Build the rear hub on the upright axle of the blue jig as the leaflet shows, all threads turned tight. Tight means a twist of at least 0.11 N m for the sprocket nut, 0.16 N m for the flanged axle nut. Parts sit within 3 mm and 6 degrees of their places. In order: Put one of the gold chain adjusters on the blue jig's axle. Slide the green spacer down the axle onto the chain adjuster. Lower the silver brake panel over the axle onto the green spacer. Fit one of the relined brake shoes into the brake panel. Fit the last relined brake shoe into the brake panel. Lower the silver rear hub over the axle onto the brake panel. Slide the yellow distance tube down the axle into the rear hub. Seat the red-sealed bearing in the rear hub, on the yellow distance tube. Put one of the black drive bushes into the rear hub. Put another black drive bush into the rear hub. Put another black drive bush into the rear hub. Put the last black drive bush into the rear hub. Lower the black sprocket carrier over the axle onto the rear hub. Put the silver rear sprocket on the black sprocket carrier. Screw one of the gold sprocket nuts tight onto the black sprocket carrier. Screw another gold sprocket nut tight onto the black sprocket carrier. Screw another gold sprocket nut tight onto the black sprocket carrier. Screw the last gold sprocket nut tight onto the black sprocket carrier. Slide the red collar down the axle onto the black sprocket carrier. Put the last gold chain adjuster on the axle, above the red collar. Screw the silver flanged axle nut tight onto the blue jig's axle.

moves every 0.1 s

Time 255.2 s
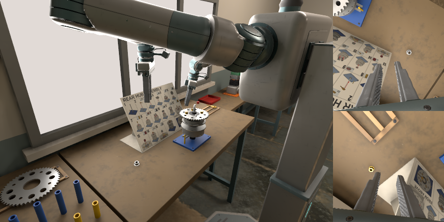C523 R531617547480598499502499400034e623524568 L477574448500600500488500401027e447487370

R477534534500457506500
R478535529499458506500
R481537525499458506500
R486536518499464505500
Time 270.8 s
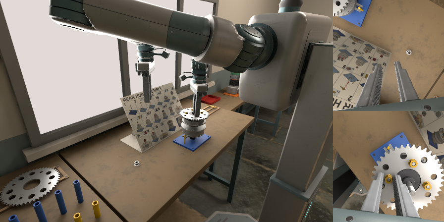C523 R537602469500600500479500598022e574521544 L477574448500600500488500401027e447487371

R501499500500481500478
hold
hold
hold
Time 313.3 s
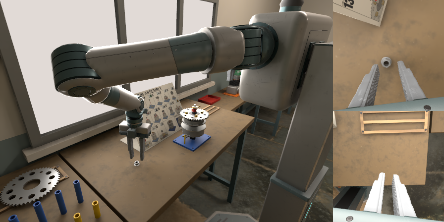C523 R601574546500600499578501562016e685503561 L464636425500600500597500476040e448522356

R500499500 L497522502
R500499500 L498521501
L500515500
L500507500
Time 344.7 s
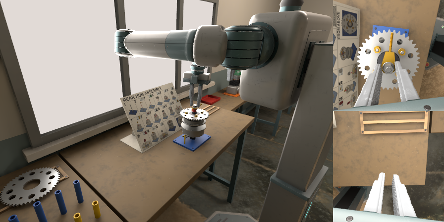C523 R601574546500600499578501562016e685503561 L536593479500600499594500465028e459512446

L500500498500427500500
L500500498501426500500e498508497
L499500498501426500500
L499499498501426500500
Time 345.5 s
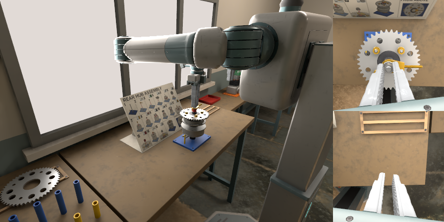C523 R601574546500600499578501562016e685503561 L536593479500600500551500586018e459518445

hold
hold
L501500499500503500500
L501500499500521500500
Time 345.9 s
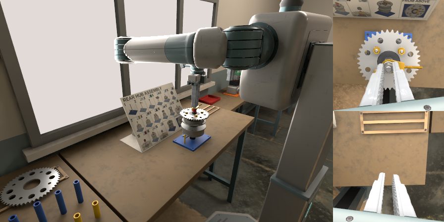C523 R601574546500600499578501562016e685503561 L536593479500600500551500586018e459518445

L501500499500544500500
L501500499500562500500e501490502
L501500499500571500500
L501500499500573500500
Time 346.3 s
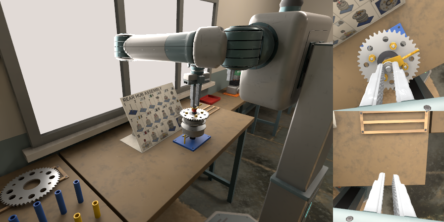C523 R601574546500600499578501562016e685503561 L536593479500600500593500537018e459516445

L501500499500574500500
L501500499500574500500
L501500499500574500500
L501500499500575500500e500488501
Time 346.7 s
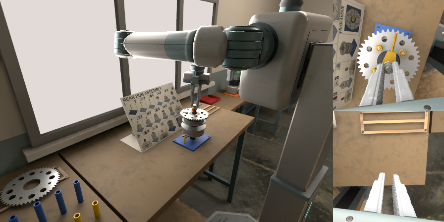C523 R601574546500600499578501562016e685503561 L536593479500600500590500457018e459513446

L501500499500576500500
L501500499500577500500
L501500499500577500500
L501500498500578500500
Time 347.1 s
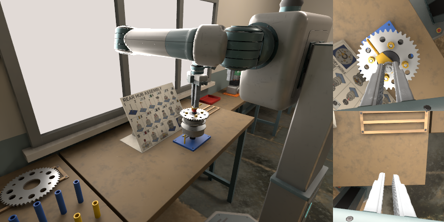C523 R601574546500600499578501562016e685503561 L536593479500600500526500403018e460509446

L501500498500578500500
L501500498500577500500
L501500499500576500500e503489503
L501500499500575500500
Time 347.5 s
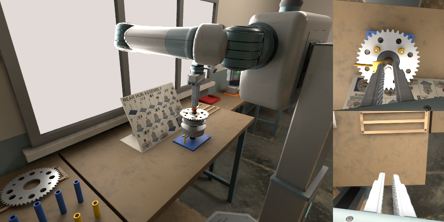C523 R601574546500600499578501562016e685503561 L536593479500600500443500418018e460507447

L501500499500574501500
L501500499501571501500
L501500499501565500500
L501500499500558500500
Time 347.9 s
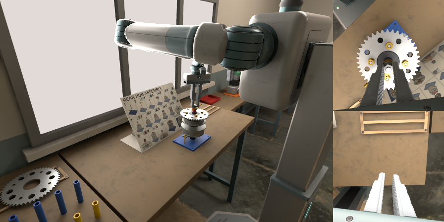C523 R601574546500600499578501562016e685503561 L536593479500600500402500480018e461504448

L501500499500554500500
L501500499500546500500
L501500499500532500500
hold
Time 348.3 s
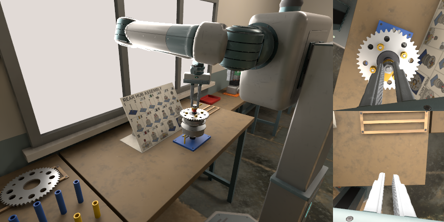C523 R601574546500600499578501562016e685503561 L536593479500600500403500525019e461502448

hold
hold
hold
L501499498501502500511
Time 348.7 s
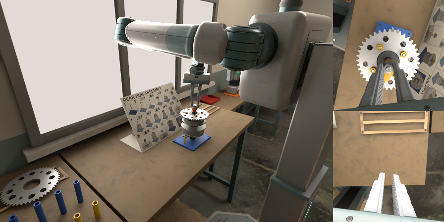C523 R601574546500600499578501562016e685503561 L536593479500600500404500528025e461502448

hold
L500499498500501500540
L498491498500498500540
L495481497500495500529
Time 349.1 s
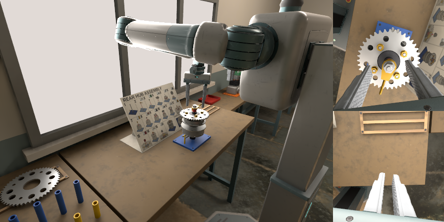C523 R602574546499600499578501562016e685503561 L536592479500600500404500528085e461502448

L485473495500482500500e490479480
L473472492500466500500e482478466
L458477488500452500500e475483451
L447482485500445500500e473490442
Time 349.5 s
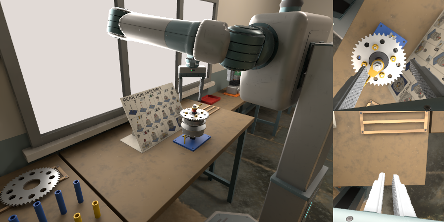C523 R602574546499600499578501562016e685503561 L527583477500600500400500490090e457495439

L441486483500443500500e473495436
L438488483500443500500e475496432
L438489482500443500500e480496433
L438489481500444500500e485497435
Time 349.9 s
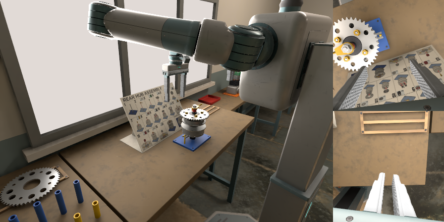C523 R601574546500600499578501562016e685503561 L506580472500600500427500432090e448493417

L444489475500444500500
L450490469500444500500
L456491460500443501500
L458491454500444501500e498503432
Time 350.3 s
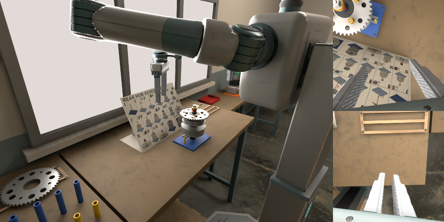C523 R601574546499600499578501562016e685503561 L490577462500600500482500402090e444493395

L462491453500447501500e501503433
L466492457500452500500e504504439
L474494466499463500500
L482496476499476500500
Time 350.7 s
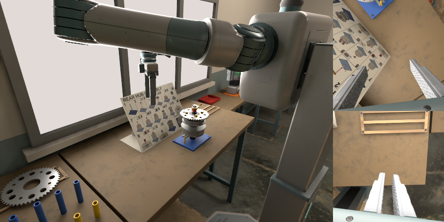C523 R601574546500600499578501562016e685503561 L479574449500600500534500406090e445495373

L490497487
hold
hold
hold
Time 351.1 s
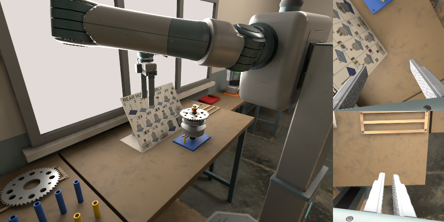C523 R601574546500600499578501562016e685503561 L477574447500600500539500408090e445496369

L501499499500500500500
hold
hold
hold
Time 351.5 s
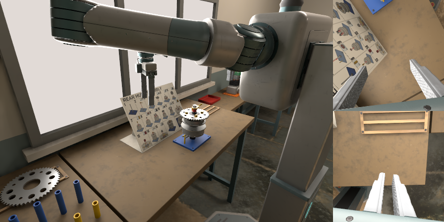C523 R601574546500600499578501562016e685503561 L477574447500600500540500408090e445496369

hold
hold
hold
hold
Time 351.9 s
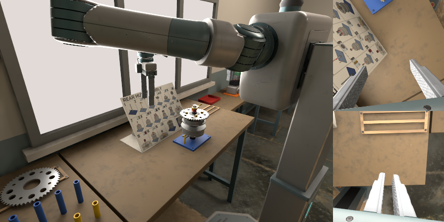C523 R601574546500600499578501562016e685503561 L477574447500600500540500408090e445496369

done
